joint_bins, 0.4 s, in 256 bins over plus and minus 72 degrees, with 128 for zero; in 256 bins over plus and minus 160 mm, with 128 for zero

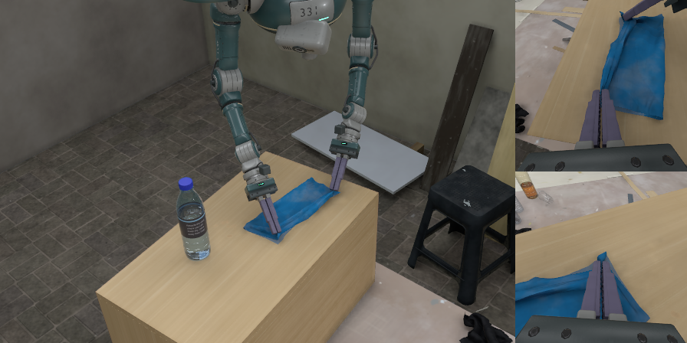R joints 1 10 -8 57 -144 8 -26, 394 -223 397, 76 7 -64, 9 -100 0, 2. L joints -9 4 -30 69 -134 13 -53, 283 -2 398, 57 -52 -64, -67 -74 0, 2. Torso joints 1161. Camera 1634 -569 1549, -78 20 -59, 30 95 -8

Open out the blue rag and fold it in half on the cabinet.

127 126 130 129 126 128 127 77 129 129 127 127 130 127 128 77 128
